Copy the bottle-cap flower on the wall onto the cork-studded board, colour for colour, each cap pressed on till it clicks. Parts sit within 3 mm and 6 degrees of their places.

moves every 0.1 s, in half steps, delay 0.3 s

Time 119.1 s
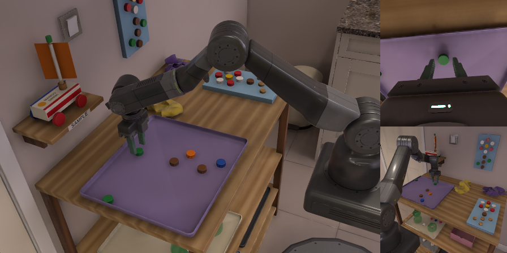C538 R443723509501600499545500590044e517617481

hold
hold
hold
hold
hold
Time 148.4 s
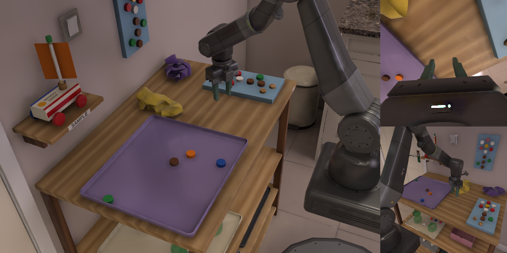C538 R513705551500600500585500552044e557583499

R426500418500522500500
R426498416498522500500
R426498416498522502500
R426500416500522502500
R426498416500522500500
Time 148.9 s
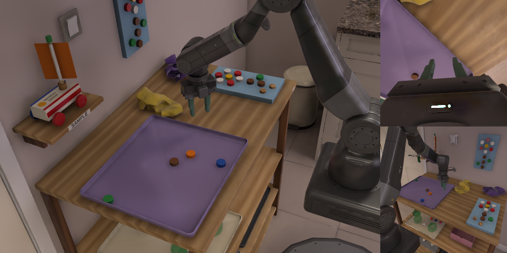C538 R492705528501600500594499534044e548585488

R426498416500522500500
R426498418500522502500
R426500418498522502500
R428498416498522500500
R426500416500522500500
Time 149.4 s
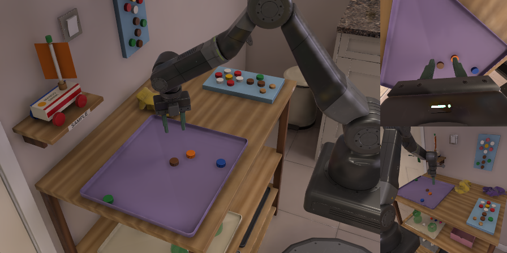C538 R473705508501600500599499515044e541589479

R426500416500522502500
R426498418500522502500
R428498418500522502500
R428498418498522502500
R428502418498522500500
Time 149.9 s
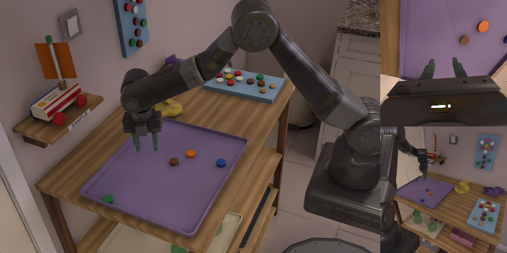C538 R451705483501600500600499492044e528601465

R430508420500522500500
R440528432500522502500
R454544448500522502500
R474550472500520502500
R490548488500518502500
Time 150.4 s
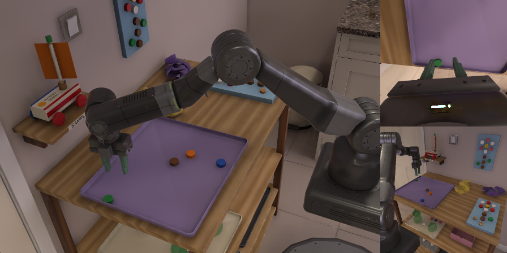C538 R431706461501600500596499472044e516617454

R500534498498514502500
R502522500498508500500
R502510502
hold
hold
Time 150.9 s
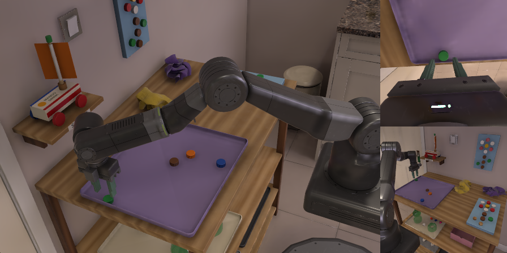C538 R425718455500600500590500456044e512626452

hold
hold
hold
R504498504
hold
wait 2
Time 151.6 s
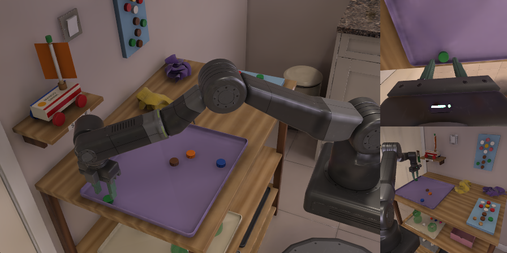C538 R425719455500600500590499456044e512627452

R504508500
R506520500
R504526500
R504522500
R502516502
R502510502
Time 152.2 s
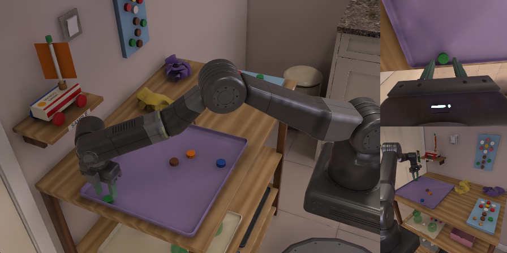C538 R426722455500600500590499456044e511627452

hold
R504500500
hold
hold
R502496500500500500460
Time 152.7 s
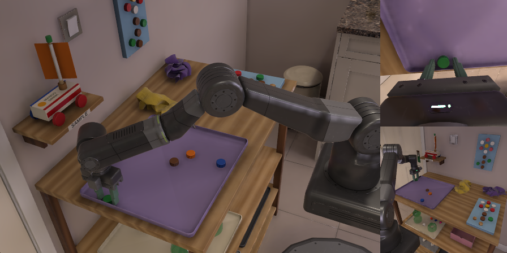C538 R426726455500600500590499456044e511629452

R502496500500500500460
R502498502500500500460
hold
hold
R502498500500500502471
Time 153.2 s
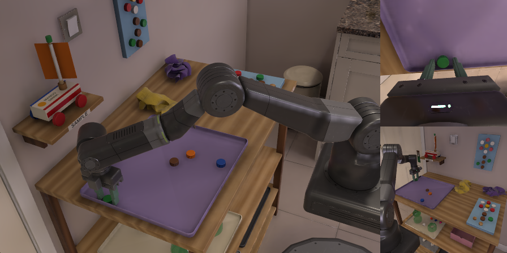C538 R426726455501600500590499456044e510630452

R502494500
R502480500500498500500
R504460502500496500500
R508436504500490500500
R514420512500486500500
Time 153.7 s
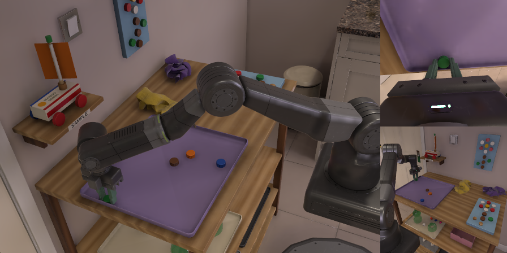C538 R426725455500600500590500456029e511629452

R532420532500480500500
R552434552500478500500
R570460568500478500500
R576484576500476500500
R578496578500476498500
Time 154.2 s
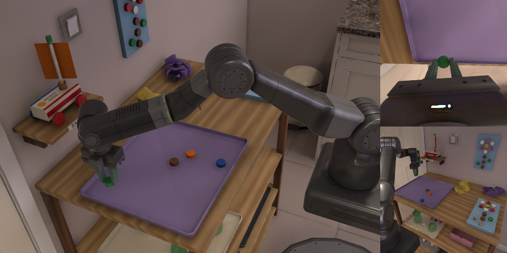C538 R432707462500600500595500470029e519614456

R580496578500478498500
R580498578500478500500
R580498578500476500500
R580498578500476500500
R578498578502478500500
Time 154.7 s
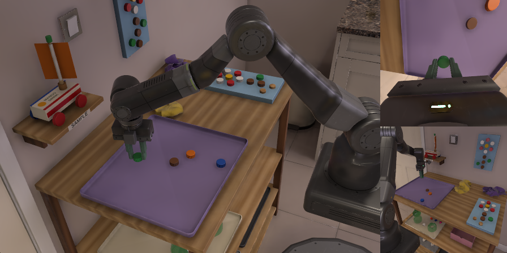C538 R453705482500600499600500491029e531598466

R578498578502478500500
R580498578500478498500
R580498578500478498500
R578498578500476500500
R578498578500476500500
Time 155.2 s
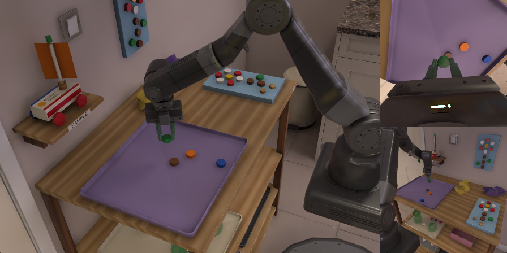C538 R474705503500600500599500513029e541588477

R580498578500478500500
R578498576502478500500
R578498576502476500500
R578498578500476500500
R578500578500478498500
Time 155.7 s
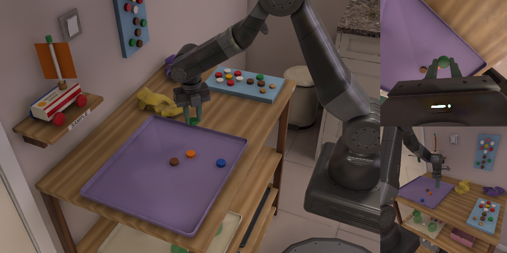C538 R495705525500600499594500534029e552583487

R578500576502478498500
R578498576502476500500
R578498576500476500500
R578500576500478500500
R578500576502478500500
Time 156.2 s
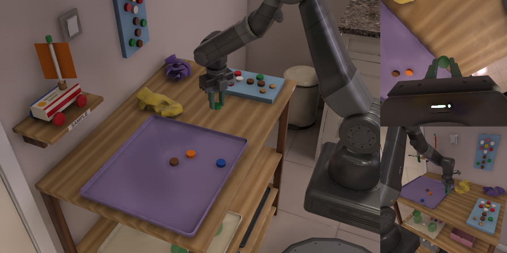C538 R515705546500600500584500554029e561581497

R578498576502476500500
R578498576500476498500
R578498576500478498500
R578498576502478500500
R576500574502476500500
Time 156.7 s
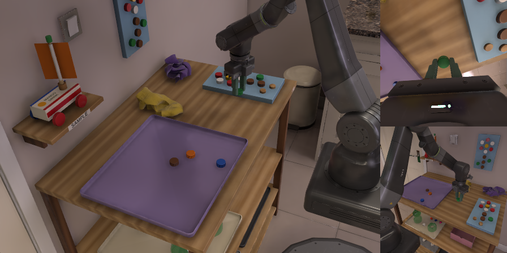C538 R536705567500600499570501571029e569582509

R570510568502476500500
R560520558500478500500
R542530540500480500500
R524536520502480498500
R510530506502486498500
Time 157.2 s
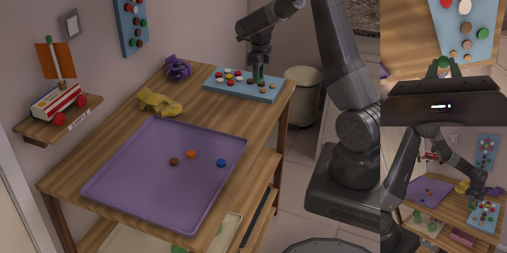C538 R556707586499600499554501584029e576585521

R502520500500492500500
hold
R500502498
hold
hold
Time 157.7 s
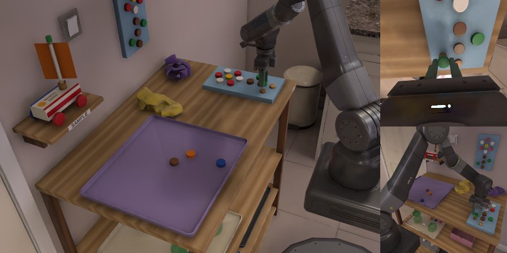C538 R559714590500600499544501590029e575589527

hold
R500498496
R500498494
R500498494
hold
R500498496
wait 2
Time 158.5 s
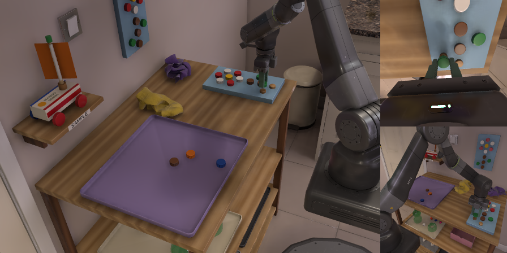C538 R558714589500600499544501590029e575589526

R500506498
R500516498
R500520498
R500518498
R502518496
R502518496
R500516496
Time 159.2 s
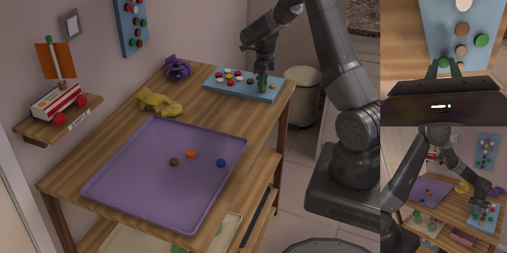C538 R558718589500600499544501590029e574591528

R500514498
R500512498
R500516498
R500516498500500500500
hold
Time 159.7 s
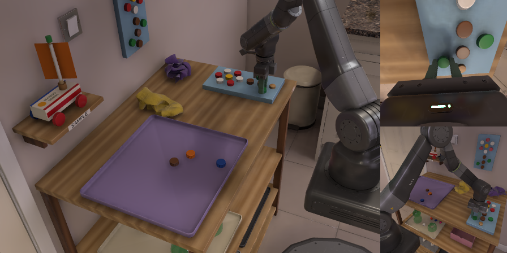C538 R559721589500600500544500590029e573593530

R500510498
R500504498
R500502498
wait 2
R500498498
hold
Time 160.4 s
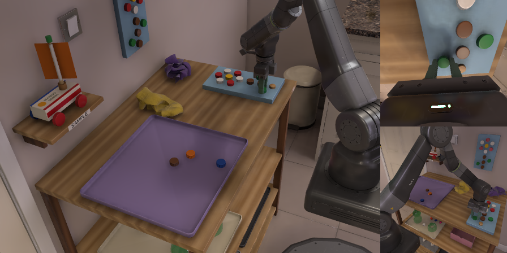C538 R559721589500600500544500590029e573593530

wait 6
R500498498500500500511
hold
hold
hold
hold
hold
R502496496
R502484496
R500474496
R500480498
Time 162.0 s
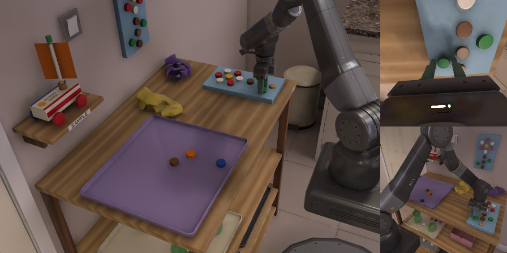C538 R558721589500600499544500590040e573593530

hold
hold
hold
R500498496502500500472
hold
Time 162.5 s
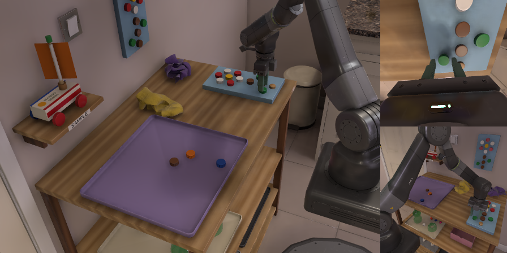C538 R558718589500600499544500590040e574591528

R500498498500500500500
hold
R502498498
hold
hold
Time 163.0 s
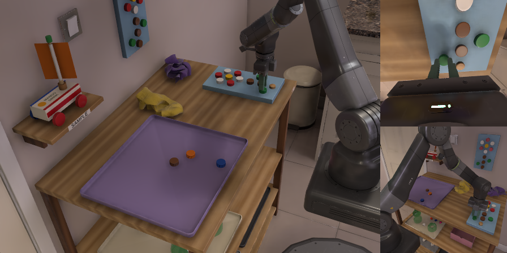C538 R558718589500600500544500590012e574591528

R500506496
R500516496
R500518498
R502516498
R502520498
R502524498
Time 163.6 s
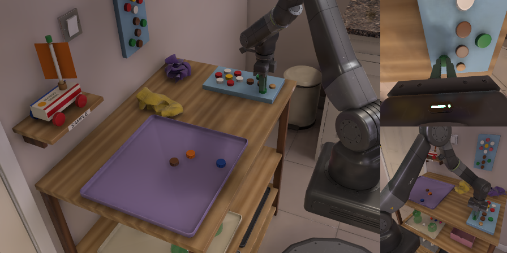C538 R558719589500600500544500590012e573592529

R502526498
R502524498
R502516498
R502506498
R502498498
R502492498
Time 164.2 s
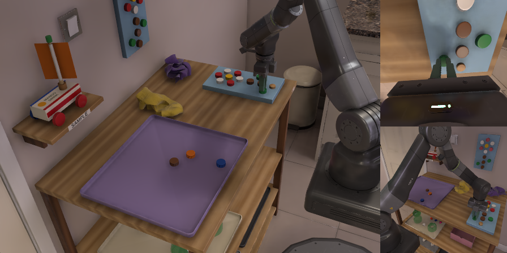C538 R558719589500600500544500590012e573592529

hold
R500494498
hold
hold
R500480496500500500532
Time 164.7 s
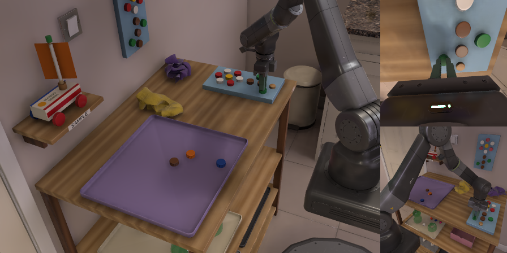C538 R558719589500600500544500590012e574591528

R498460494
R488444482
R472440466500498500500
R452454444500496500500
R438474428500496500500
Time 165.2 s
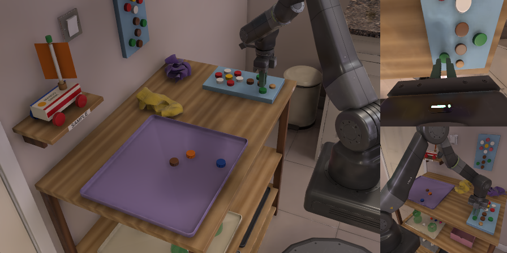C538 R557711588500600500544500590019e575588524

R432488420
R432496420500498500500
R430500420500496500500
R430498420500496502500
R432498418500496502500
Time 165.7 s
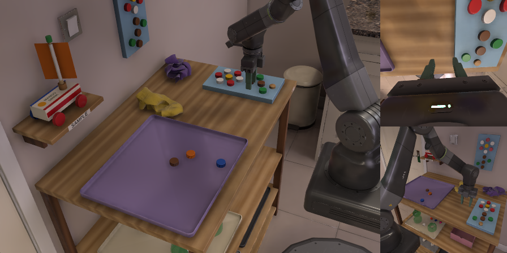C538 R541705570501600500542500591044e571581510

R432498418
R430500420498498500500
R430498422498496500500
R430498420
R432498420500496502500
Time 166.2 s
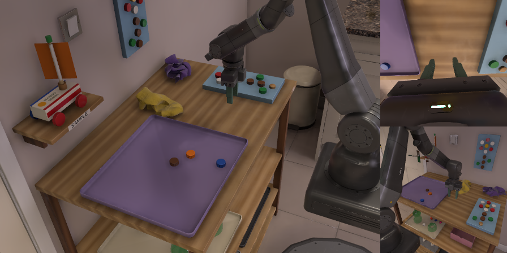C538 R522705548501600500539500592044e563580498

R432500420
R432500420500498500500
R432498420500496500500
R432498422
R432498422498496502500
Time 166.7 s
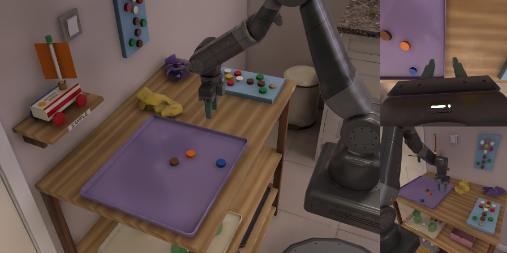C538 R502705527501600500536499593044e555581487

R430500422
R432504422500496500500
R434512424
R446530436498498502500
R460546452498496502500
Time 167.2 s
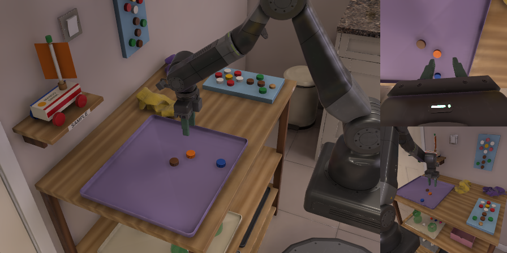C538 R483705505501600500533499595044e546585477

R478550472
R490546488
R500534498500498502500
R502522502
hold
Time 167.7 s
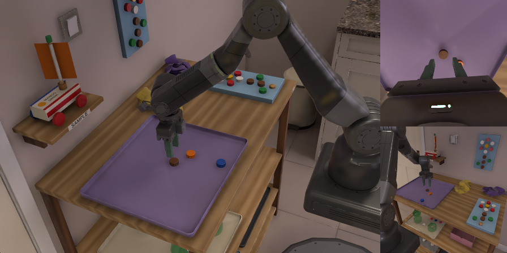C538 R473716494501600500531500595044e536593472

R502502500
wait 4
R502498502
R504498504
hold
hold
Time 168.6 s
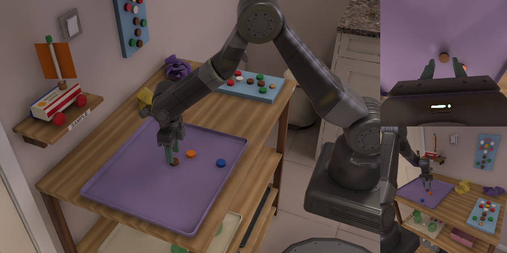C538 R473719494500600500530500595044e534594472

hold
R502510500
R500522500
R500526500
R502522500
R504516500
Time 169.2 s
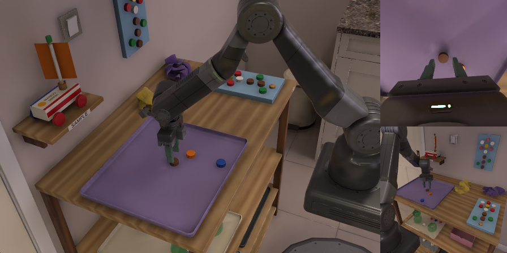C538 R473721495500600500530500595044e533595473

R502510500
hold
hold
hold
R502500502500500500460
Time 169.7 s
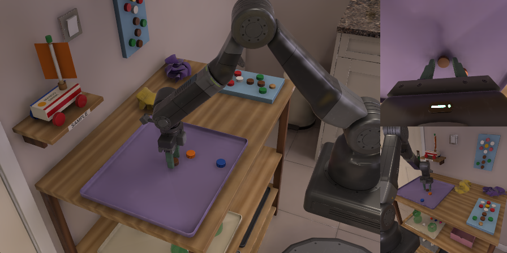C538 R473726495500600500530500595044e531598473

R502500502500500500460
R502498500500500500460
R504498500500500500466
hold
R502498500
R502488500
R502470500
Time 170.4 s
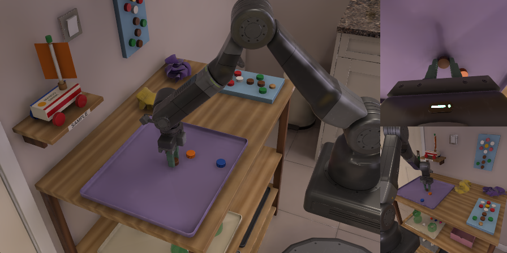C538 R473726495500600500530500595029e531598473

R504448502
R506428506
R520422520
R542426542
R560446562
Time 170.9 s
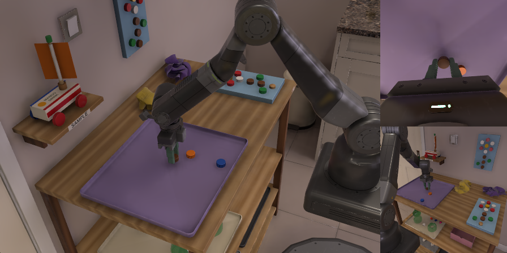C538 R474718495500600500530500595029e536592473

R570472574
R574492578
R576500580
R576500580
R576498580
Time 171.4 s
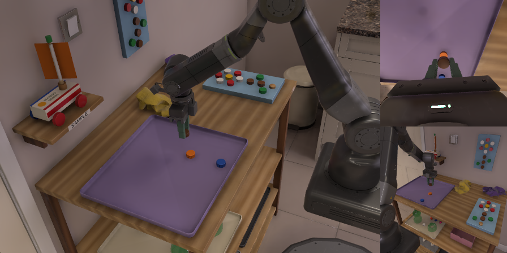C538 R487705509500600500530500595029e550583480

R576498578
R578500578
R576498578
R574498580
R574498578
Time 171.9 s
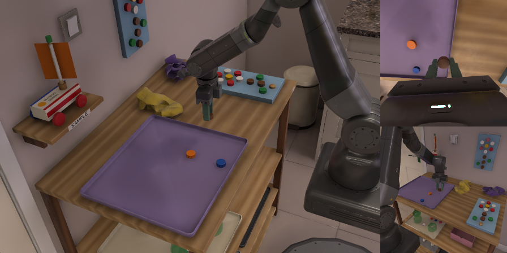C538 R505705529500600500530500595029e557580489

R576500578
R576500578
R576500578
R576498578
R576498578
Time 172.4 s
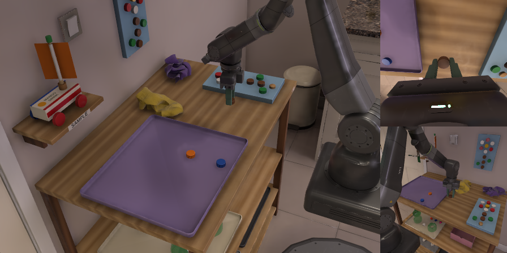C538 R527705553500600500530500595029e567580502

R576498576
R574498576
R574498578
R574498578
R572506572
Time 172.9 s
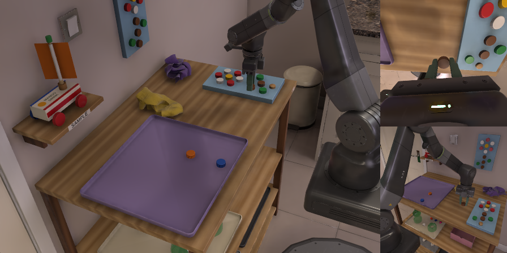C538 R548705574500600500530500595029e574582514

R564514564
R548524550
R530532530
R516534514
R506526502
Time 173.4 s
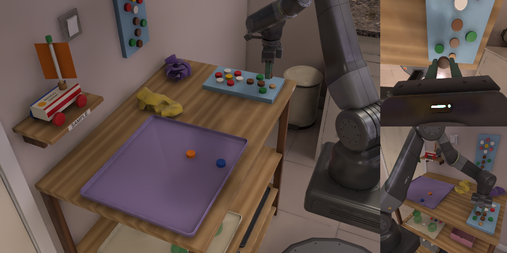C538 R565706592500600500530500595029e580586525

R502514498
R500504496
hold
hold
hold
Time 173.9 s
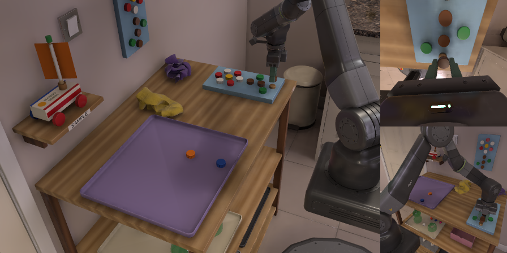C538 R569714597500600500530500595029e580591531

hold
R500498496
hold
R500498496
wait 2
R500508498
R500518496
R500522496
R500518498
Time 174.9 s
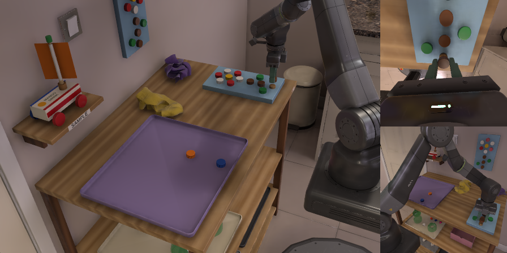C538 R569714597500600500530500595029e580591531

R500516498
R502518498
R502518498
R502514498
R500510498
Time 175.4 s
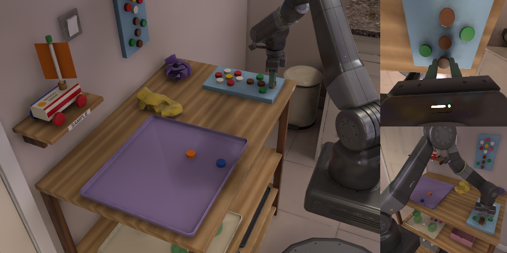C538 R569720597500600500530500595029e579594534

R500512498
hold
hold
R500506498
R500500498
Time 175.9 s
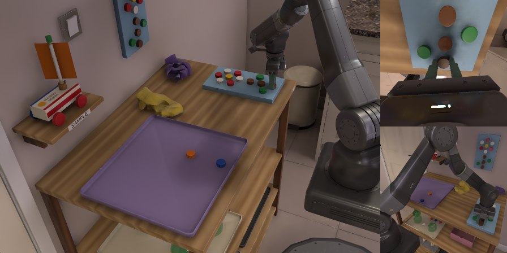C538 R569722597500600500530500596029e578595535

R500498498
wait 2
R500498498500500500540
R500498498500500500540
R500498498500500500540
R502498498500500500532
hold
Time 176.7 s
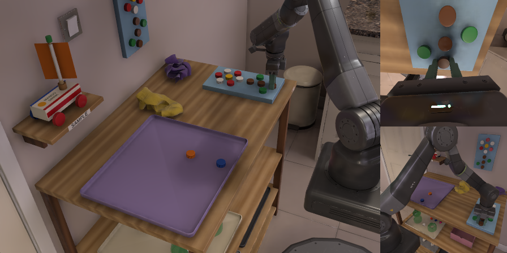C538 R569722597500600500530500596029e578595535

hold
R500490498
R500474498
R500454496
R498438492
